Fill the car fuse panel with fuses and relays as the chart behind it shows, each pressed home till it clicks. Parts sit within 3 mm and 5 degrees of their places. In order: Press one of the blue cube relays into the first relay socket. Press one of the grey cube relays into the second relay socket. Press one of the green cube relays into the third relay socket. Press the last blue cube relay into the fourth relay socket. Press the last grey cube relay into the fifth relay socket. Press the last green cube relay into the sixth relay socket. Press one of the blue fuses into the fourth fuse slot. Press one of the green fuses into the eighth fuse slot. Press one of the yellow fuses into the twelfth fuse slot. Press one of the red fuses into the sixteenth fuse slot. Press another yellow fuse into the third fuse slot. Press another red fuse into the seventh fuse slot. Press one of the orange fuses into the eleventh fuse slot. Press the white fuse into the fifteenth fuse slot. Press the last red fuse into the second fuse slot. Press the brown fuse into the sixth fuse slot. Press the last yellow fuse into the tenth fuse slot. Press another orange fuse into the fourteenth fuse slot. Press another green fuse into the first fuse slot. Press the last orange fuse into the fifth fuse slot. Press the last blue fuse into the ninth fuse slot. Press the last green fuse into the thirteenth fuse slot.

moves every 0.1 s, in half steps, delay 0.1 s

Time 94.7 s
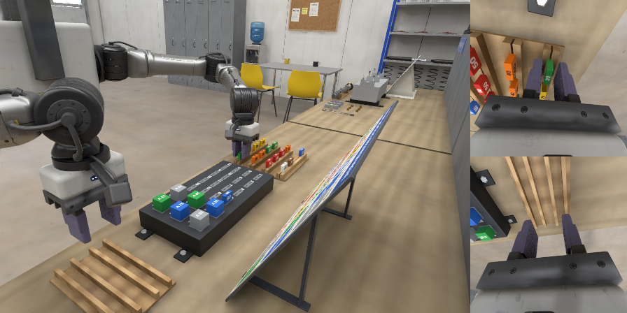C524 R451574340500600500445500416040e373537318 L510598465500600500416500554022e485539542

L500500500
L500500500500502500478
hold
L500500500
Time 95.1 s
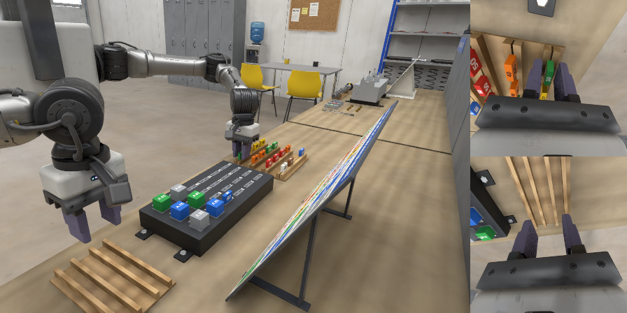C524 R451574340500600500445500416040e373537318 L510598465500600500417500555022e485539542

hold
hold
hold
hold
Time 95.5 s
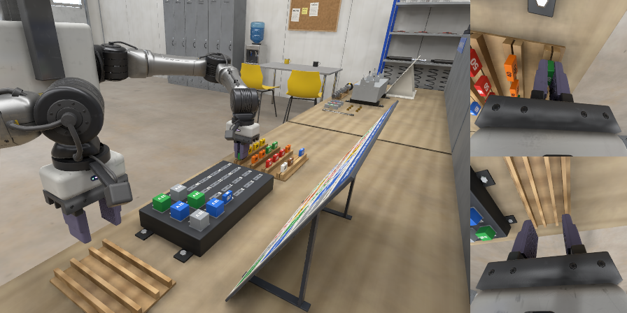C524 R451574340500600500445500416040e373537318 L510598465500600500417500555008e485539542

hold
L499476497
L496454491
L491446461
L484450428e525480442
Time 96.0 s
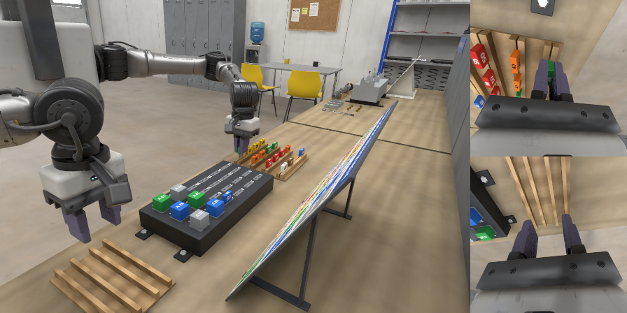C524 R451574340500600500445500416040e373537318 L509591462500600500417500555008e487537540

L477464405e530486419
L473480397e528492411
L471492396e524494406
L473496397
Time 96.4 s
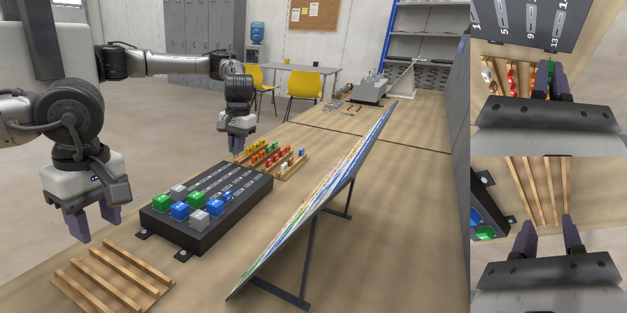C524 R451574340500600500445500416040e373537318 L504585441500600500417500555008e493534521

L474498396
L473500393
L472500395
L473500397500498500500
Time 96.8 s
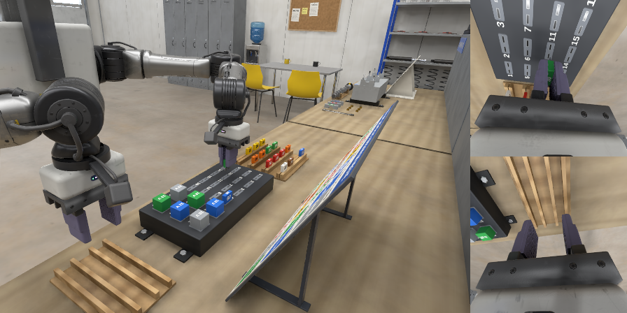C524 R451574340500600500445500416040e373537318 L498585417500600500417500555008e495535499

L475502401e489500405
L476506407e485500412
L482512432e486506437
L488518459e490510460
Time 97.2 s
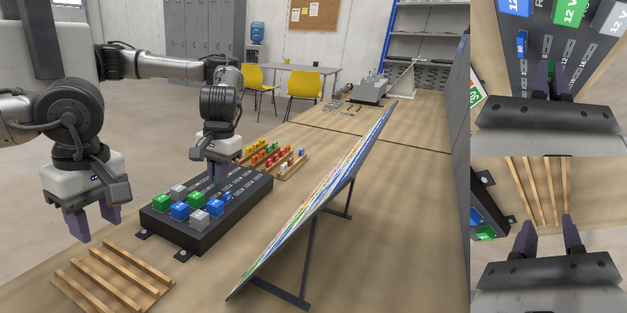C524 R451574340500600500445500416040e373537318 L493586398500600501416500554008e492536480

L496512483
hold
hold
hold
L501502503
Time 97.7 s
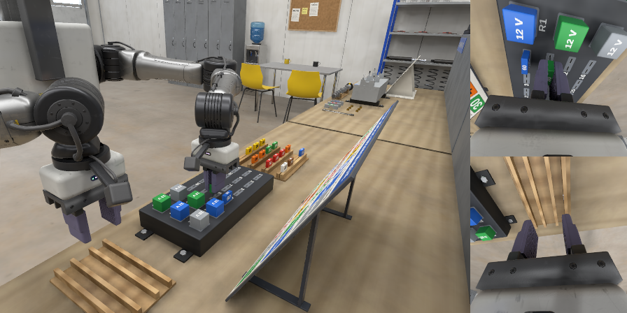C524 R451574340500600500445500416040e373537318 L493588396500600500416500554008e491536477

hold
L502506501
L500508500
L500512500
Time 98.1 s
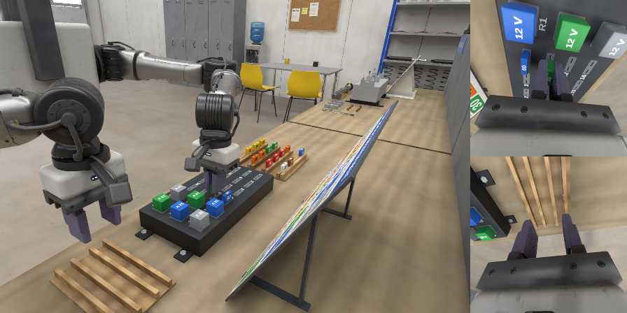C524 R451574340500600500445500416040e373537318 L493589396500600500416500554008e491537478

L500514500
L500510500
hold
hold
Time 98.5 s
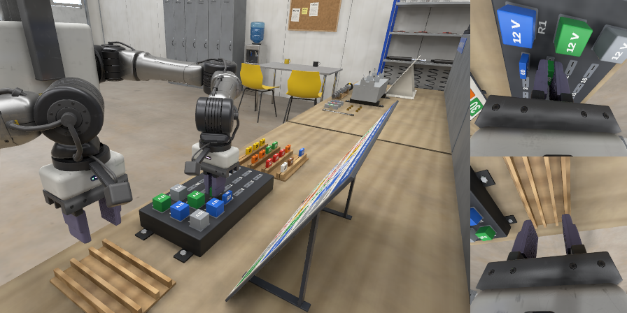C524 R451574340500600500445500416040e373537318 L493591396500600500416500554008e491538478

L500514500
L500522500
L500528500
L502528501
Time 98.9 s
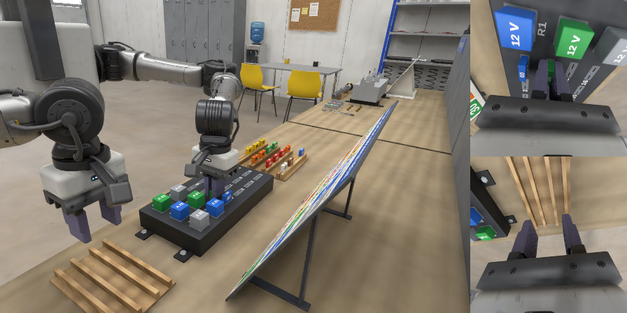C524 R451574340500600500445500416040e373537318 L493592396500600500416500554008e491539477

L501526503
hold
L501526503500500500500
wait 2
L502514501
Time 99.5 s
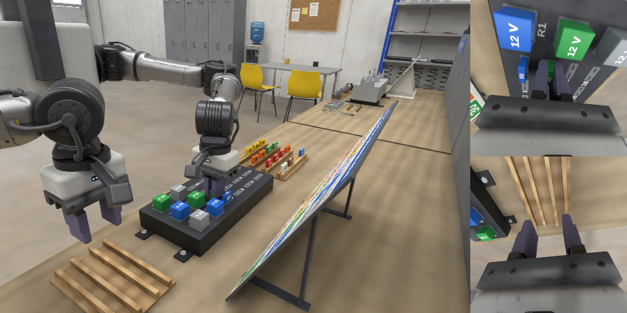C524 R451574340500600500445500416040e373537318 L493592396500600500416500555008e491539478

L501504503
L502500501
L502496501
hold
hold
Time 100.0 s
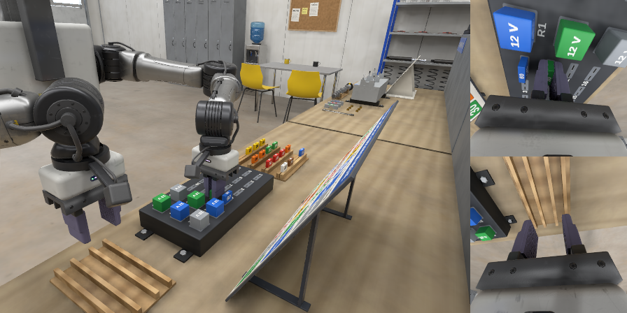C524 R451574340500600500445500416040e373537318 L493592396500600500416500554008e491539478

L502496501500500500514
hold
hold
hold
hold
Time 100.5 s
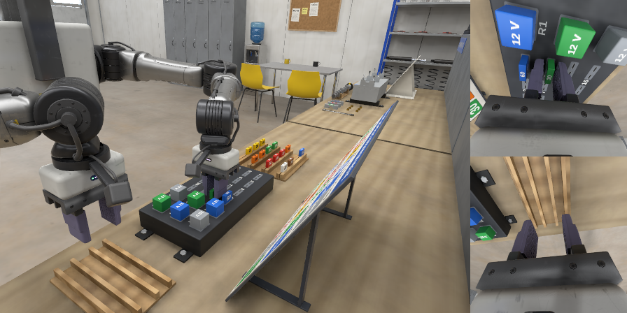C524 R451574340500600500445500416040e373537318 L493592396500600500416500554022e491539478

hold
hold
hold
L501480506
L504462517
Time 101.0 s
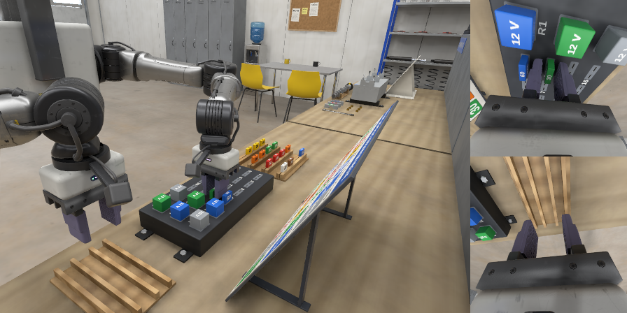C524 R451574340500600500445500416040e373537318 L493590397500600500416500555022e491538478

L515464547e513474551
L525480580
L531490600
L530498602
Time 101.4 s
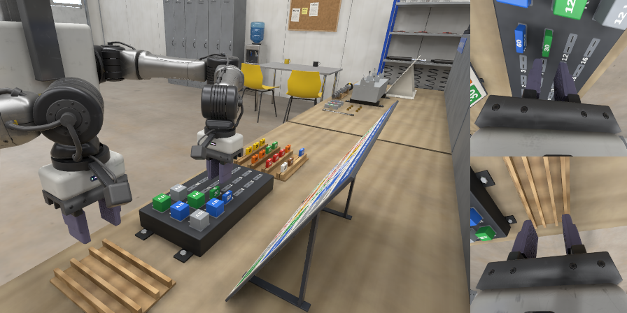C524 R451574340500600500445500416040e373537318 L497585409500600500416500554022e494535493

L531502600
L531502600e498496600
L531500600e493492597
L531500600
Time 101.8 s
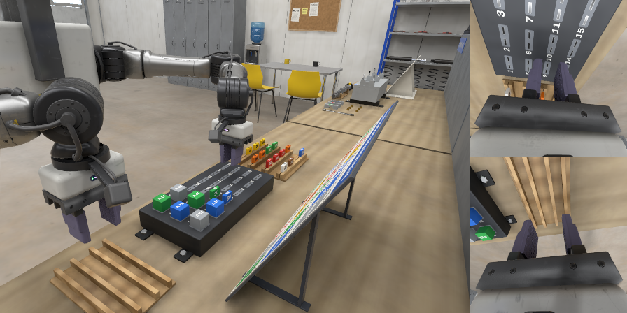C524 R451574340500600500445500416040e373537318 L503585431500600500416500554022e494534515

L531500600
L531500600
L531502600
L531502600
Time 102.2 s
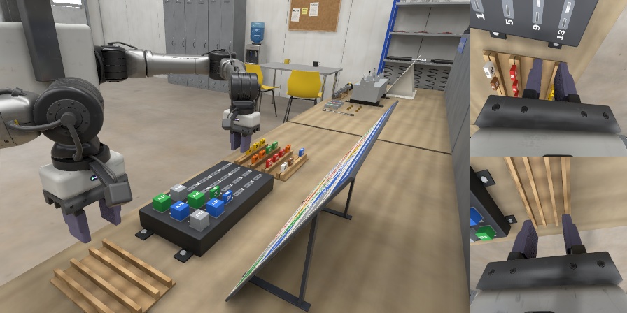C524 R451574340500600500445500416040e373537318 L510585453500600500416500555022e489535535

L529508596500502500500e468496577
L526516585e470498562
L519524559e480502539
L510528533
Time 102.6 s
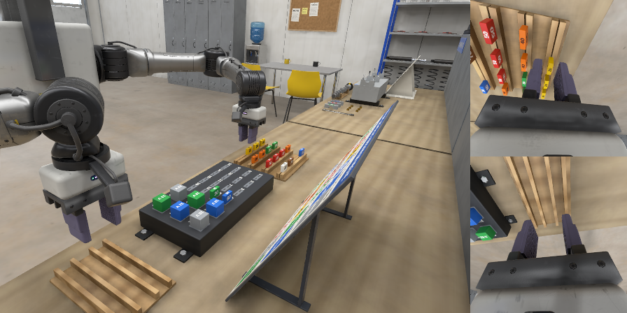C524 R451574340500600500445500416040e373537318 L516587473500600500417500555022e483535548

L504518512
hold
hold
hold
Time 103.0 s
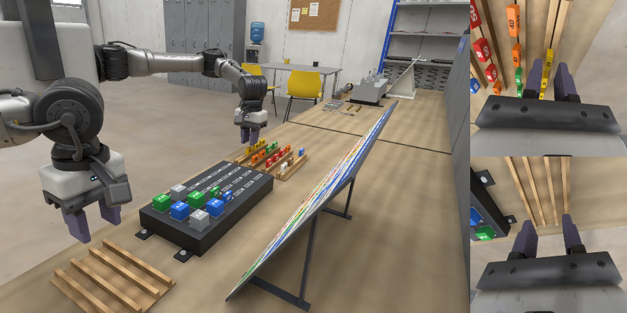C524 R451574340500600500445500416040e373537318 L517590476500600500417500555022e482535549

L498512499
L498526499
L500536500
L500538500
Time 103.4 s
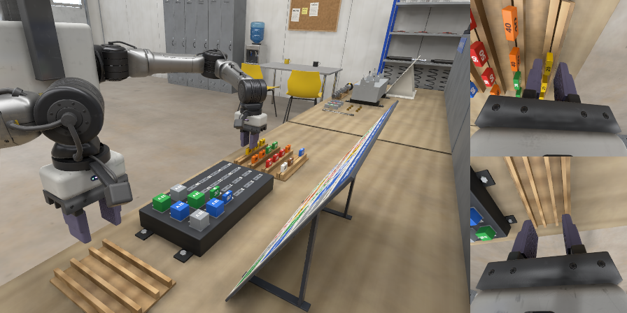C524 R451574340500600500445500416040e373537318 L516595475500600500417500555022e482537549

L500526500
hold
hold
hold
L500500500500500500478
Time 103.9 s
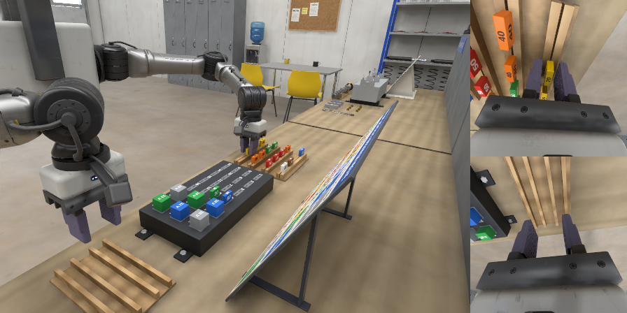C524 R451574340500600500445500416040e373537318 L516598475500600500417500555022e482538548

hold
hold
hold
hold
hold
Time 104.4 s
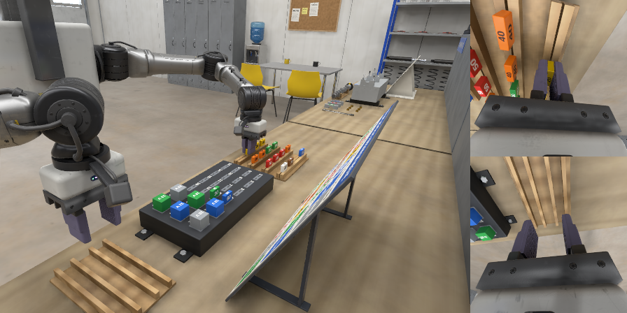C524 R451574340500600500445500416040e373537318 L516598475500600500417500555008e482538548

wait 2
L498476499
L495454492
L486446465
L472452435
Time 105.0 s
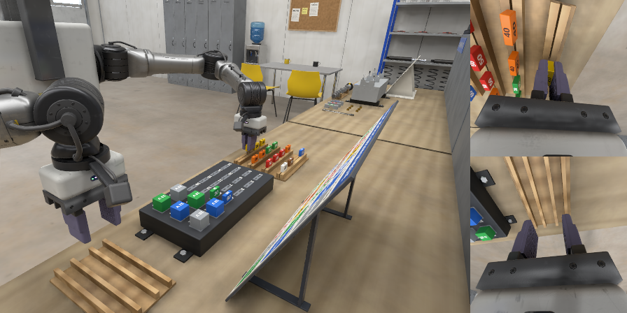C524 R451574340500600500445500416040e373537318 L516592474500600500416500555008e483536547

L463464413e530488438
L461480404e532490428
L460492403500498500500e529496424
L458496405e526500417
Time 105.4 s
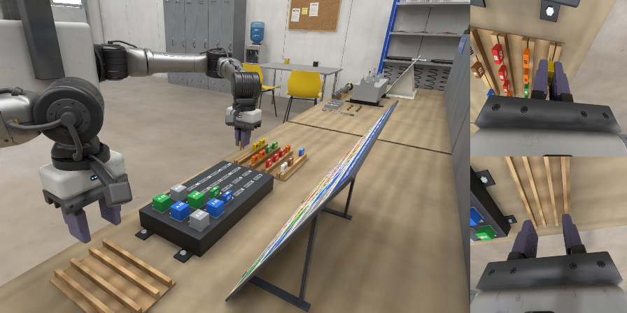C524 R451574340500600500445500416040e373537318 L508586455500600500417500555008e490534532

L458498402e524498411
L459500400
L460500403
L458498405
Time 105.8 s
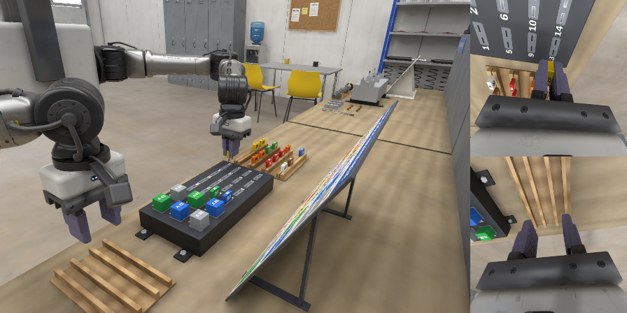C524 R451574340500600500445500416040e373537318 L499585434500600500416500554008e494534513

L458500405
L458502402
L460502406e493500406
L464504415e489498413
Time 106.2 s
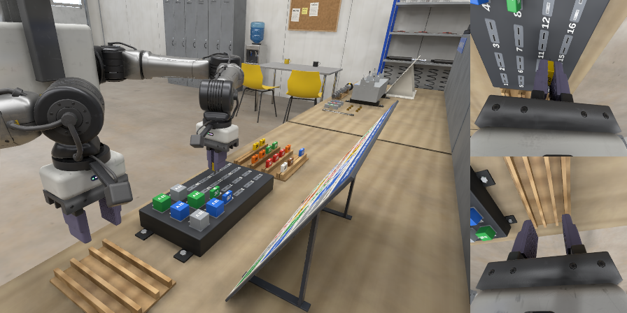C524 R451574340500600500445500416040e373537318 L489585410500600500416500554008e494535492

L475512439
L485520464
L492514486
hold
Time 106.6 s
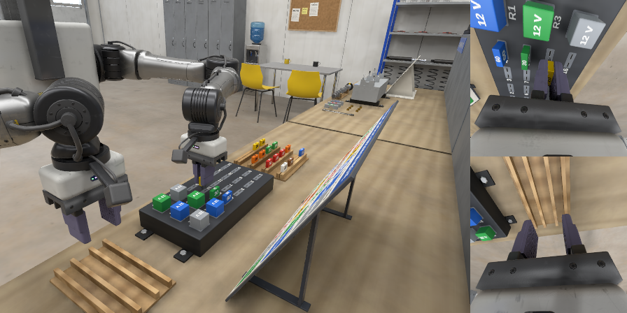C524 R451574340500600500445500416040e373537318 L485588401500600500416500554008e492537482

L500500500
hold
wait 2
L500502500
L500506500
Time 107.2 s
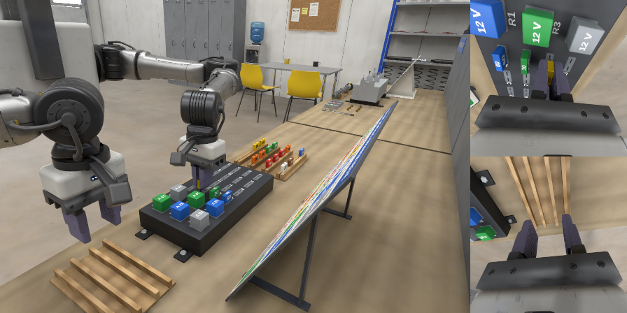C524 R451574340500600500445500416040e373537318 L485588401500600500416500554008e492537482

L500508500
L500512500
L500514500
hold
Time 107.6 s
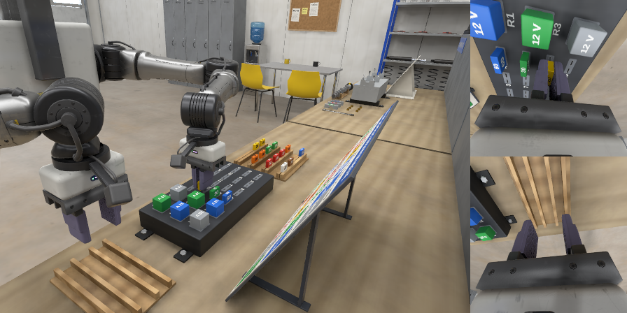C524 R451574340500600500445500416040e373537318 L485590401500600500416500554008e492538482

hold
hold
L500514500
L500522500
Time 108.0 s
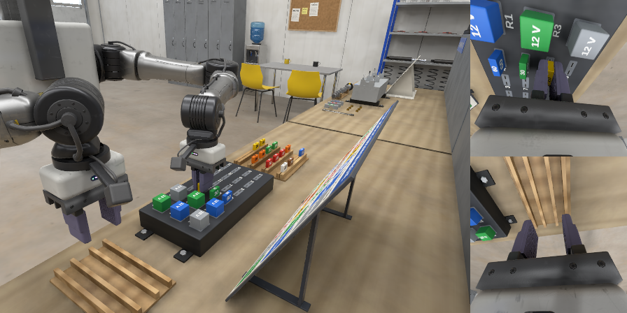C524 R451574340500600500445500416040e373537318 L485591401500600500416500554008e492539482

L500526500
L499528502
L499526502
hold
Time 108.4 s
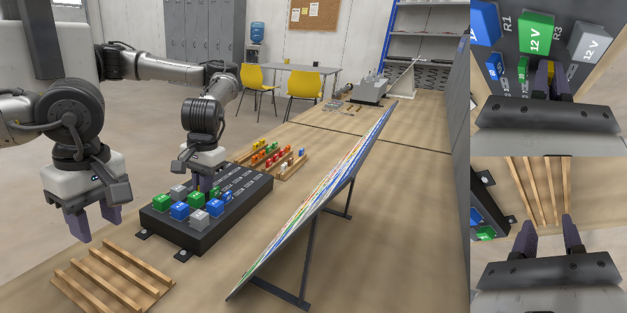C524 R452574340500600500445500416040e373537318 L485592401500600500416500554008e492539482

hold
L499514502
L499504502
L500500500
L500496500
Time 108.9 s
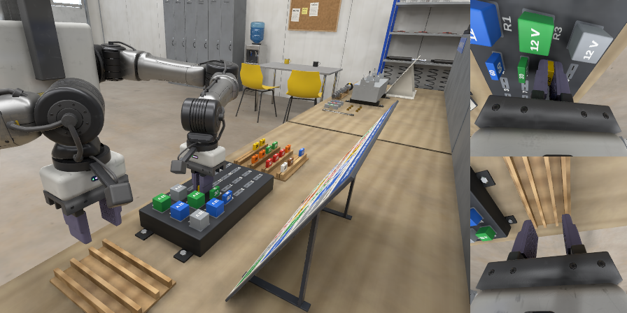C524 R451574340500600500445500416040e373537318 L485592401500600500416500554008e492540482

hold
hold
L500496500500500500514
hold
hold
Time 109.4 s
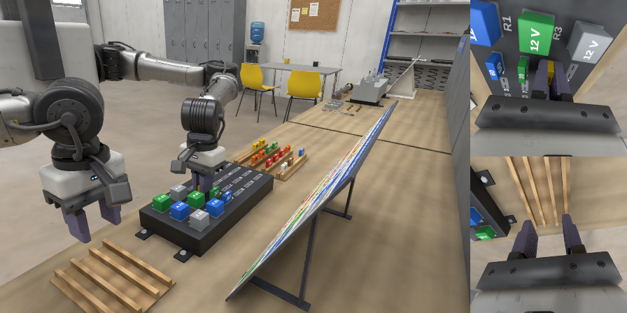C524 R451574340500600500445500416040e373537318 L485592401500600500416500554009e492539482

hold
hold
hold
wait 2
L504482505
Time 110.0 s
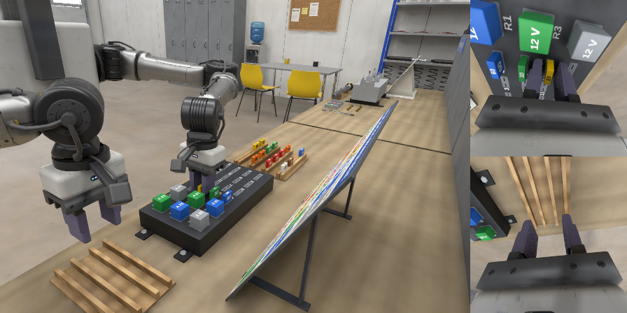C524 R451574340500600500445500416040e373537318 L485592401500600500416500554022e492539482

L512464515
L534468536e509476541
L555484559
L565494572
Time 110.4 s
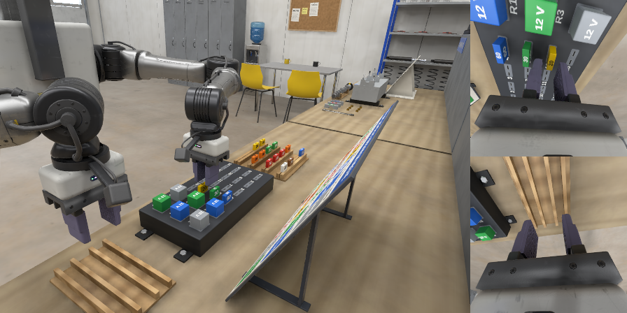C524 R451574340500600500445500416040e373537318 L490586406500600500416500554022e494535490

L568498576
L568502576
L569502574e500496567
L569500574e498494563
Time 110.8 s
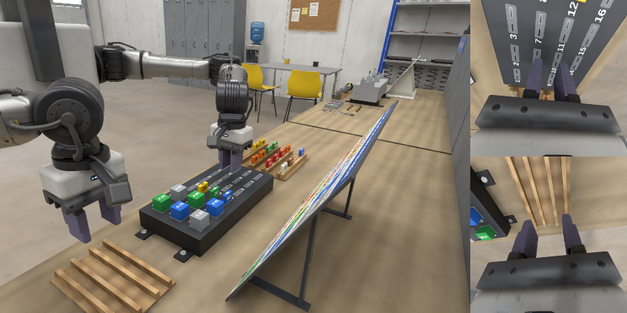C524 R451574340500600500445500416040e373537318 L505586423500600500416500554022e495535506

L569500574e497492557
L569502574
L567500573
L565504570
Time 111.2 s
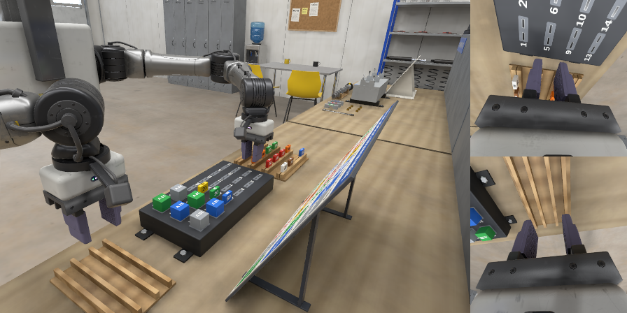C524 R451574340500600500445500416040e373537318 L520586439500600500416500554022e493535518

L557512563
L540520545
L523524527
L508516510
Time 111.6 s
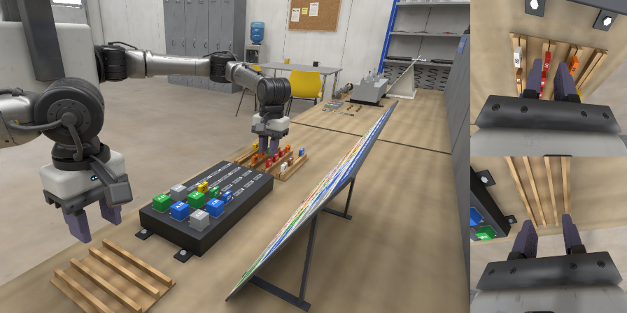C524 R451574340500600500445500416040e373537318 L530589451500600500416500554022e492537523

L502506501
hold
L500500500
L500502500
L500512500
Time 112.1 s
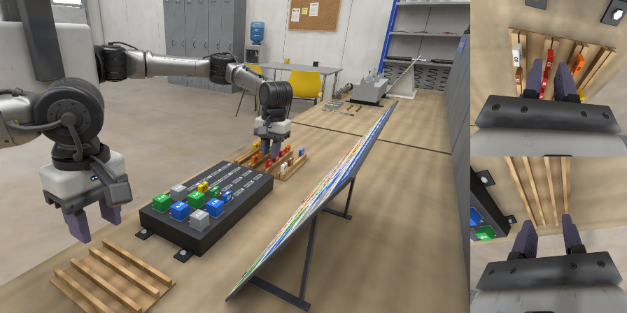C524 R451574340500600500445500416040e373537318 L531590452500600500416500554022e492537523

L500524500
L498536499
L498538499
L500526500
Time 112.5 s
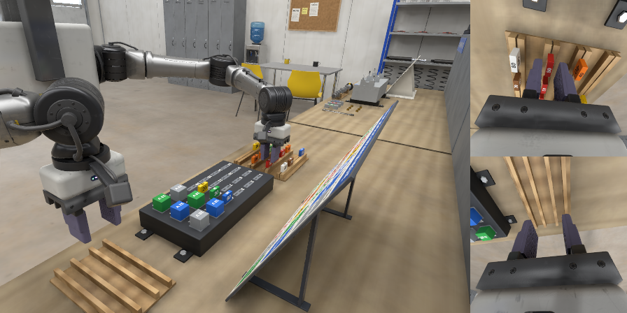C524 R451574340500600500445500416040e373537318 L531596452500600500416500554022e492540523

hold
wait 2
L500500500500500500478
hold
hold
